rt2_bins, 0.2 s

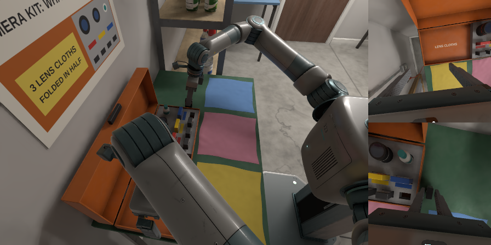R 640 -271 845, 14 0 -99, 2 -100 0, 33. L 622 283 1019, 0 0 -100, 0 -100 0, 128. Base. Camera 535 423 1503, 12 -64 -76, -99 -16 -2

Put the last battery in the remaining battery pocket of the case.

0 128 128 128 128 128 128 192 128 128 128 128 128 128 0 128 128 128
